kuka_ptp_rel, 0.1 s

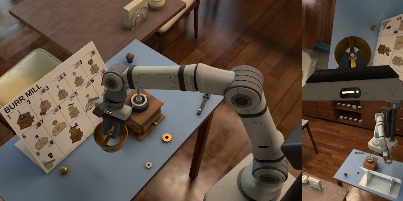R joints -35 19 87 19 71 -85, 470 368 181, -13 29 -95, 92 40 0, 25. Torso joints 329. Camera -115 705 1245, 45 -40 -80, -65 -76 1

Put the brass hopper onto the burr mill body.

PTP_REL {A1 1.71, A2 -0.77, A3 -1.65, A4 -0.15, A5 2.67, A6 -0.14}
GRIP(13.7)
